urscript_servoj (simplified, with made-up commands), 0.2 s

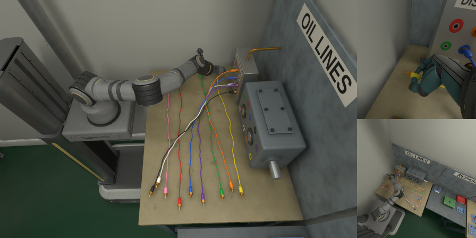R joints 25 74 66 93 61 -32 -64, 590 258 33, 6 58 -81, 98 -18 -6, 3, tips 14 27 90, 16 48 91, 6 38 53. Torso joints 571. Base. Camera 431 -516 810, -5 54 -84, 100 -1 -7
servoj([0.4312, 1.2881, 1.1489, 1.6160, 1.0645, -0.5638, -1.1133])
rq_move(246)
set_thumb([0.014, 0.027, 0.090])
set_index([0.016, 0.048, 0.091])
set_middle([0.006, 0.038, 0.053])
set_torso([0.571])
set_base([0.000, 0.000, 0.0000])

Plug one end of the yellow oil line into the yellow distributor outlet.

servoj([0.5126, 1.2023, 1.2698, 1.7686, 1.1162, -0.7887, -0.8331])
rq_move(255)
set_thumb([0.016, 0.033, 0.088])
set_index([0.016, 0.044, 0.089])
set_base([0.000, 0.000, 0.0001])
